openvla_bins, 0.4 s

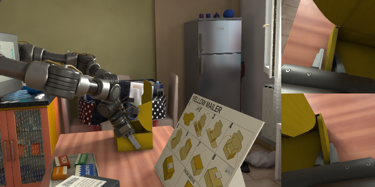R -16 222 1207, 54 81 21, 17 14 -98, 9. L -40 188 1428, 54 82 20, 15 14 -98, 26. Base. Camera 420, -4 -99 -15

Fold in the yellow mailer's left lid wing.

128 128 128 128 128 128 0 102 95 119 129 155 123 61 128 128 128
